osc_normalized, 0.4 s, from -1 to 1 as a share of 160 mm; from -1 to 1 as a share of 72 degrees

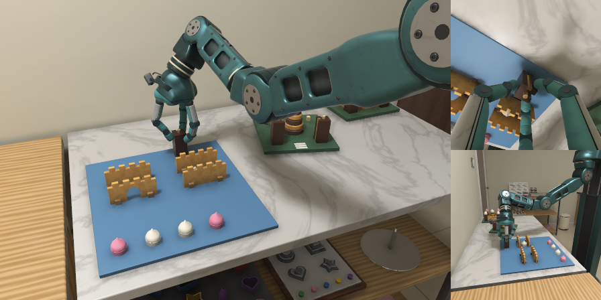R 649 9 72, 0 -1 -100, -26 -97 1, 33, tips 0 -23 153, 22 13 154, -22 13 154. Base. Camera -66 398 514, 69 -51 -52, -60 -80 0

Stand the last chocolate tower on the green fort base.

[0.000, 0.000, 0.000, 0.000, 0.000, 0.000, 0.80, 0.000, 0.038, -0.017, -0.090, -0.045, -0.035, 0.086, -0.047, -0.037, 0.000, 0.000, 0.000]
